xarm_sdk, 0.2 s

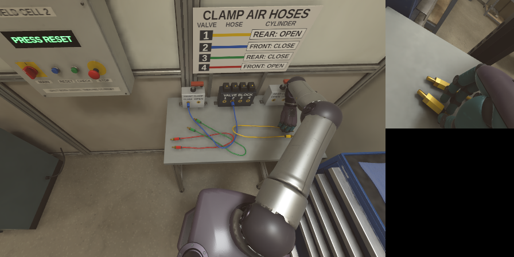R 591 -193 20, 1 -4 -100, -99 -12 0, 8, tips 15 32 125, 24 61 126, 6 50 126, -10 40 66, -21 39 59. Base. Camera 11 170 762, 52 14 -84, 25 -97 0
arm.set_servo_cartesian([590.8, -193.1, 20.3, -179.9, -2.4, -82.9])
arm.set_gripper_position(75)
arm.move_thumb(14.8, 32.0, 124.8)
arm.move_index(24.0, 60.9, 125.5)
arm.move_middle(6.3, 50.0, 126.2)
arm.move_ring(-9.9, 39.9, 65.8)
arm.move_little(-21.2, 39.2, 59.4)
base.move(0.0, 0.0, 0.0)

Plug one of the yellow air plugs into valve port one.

arm.set_servo_cartesian([590.3, -191.4, 62.6, -179.7, -8.4, -82.5])
arm.set_gripper_position(0)
arm.move_thumb(15.8, 45.0, 120.8)
arm.move_index(23.0, 53.8, 123.5)
arm.move_middle(5.3, 45.0, 122.2)
arm.move_ring(-9.9, 40.9, 63.8)
arm.move_little(-21.2, 39.2, 57.5)
base.move(-0.1, 0.0, 0.0)
